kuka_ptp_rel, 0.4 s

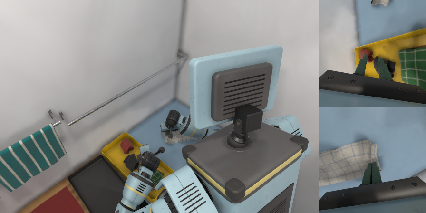R joints 58 -2 -38 79 13 -100 58, 551 -38 41, 24 -1 -97, 33 94 7, 2. L joints 36 44 -38 136 15 -78 -44, 451 194 127, 71 -16 -68, -67 14 -73, 30. Torso joints 456. Base. Camera -122 456 1099, 60 -39 -70, -52 -85 2

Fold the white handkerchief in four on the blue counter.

R: PTP_REL {A1 3.16, A2 -3.20, A3 -0.93, A4 -8.09, A5 -0.38, A6 -0.69, A7 -0.29}
R: GRIP(3.7)
L: PTP_REL {A1 -0.02, A2 0.04, A3 0.03, A4 -0.02, A5 0.04, A6 0.06, A7 0.00}
